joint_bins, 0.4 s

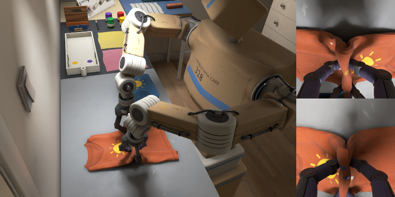R joints 112 -2 -118 80 -58 23 5, 431 -45 816, 2 10 -99, -99 16 0, 3, tips 0 -11 144, 0 9 144. L joints 101 10 -103 75 -63 21 -30, 447 49 816, -6 -34 -94, 99 -17 0, 2, tips 0 10 143, 0 -9 144. Torso joints 389. Base. Camera 664 611 1584, -33 -69 -65, -91 41 4

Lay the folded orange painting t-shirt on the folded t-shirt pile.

139 130 134 130 121 137 128 0 128 128 128 128 128 128 139 126 132 125 119 139 129 0 128 128 128 128 128 128 128 128 128 128
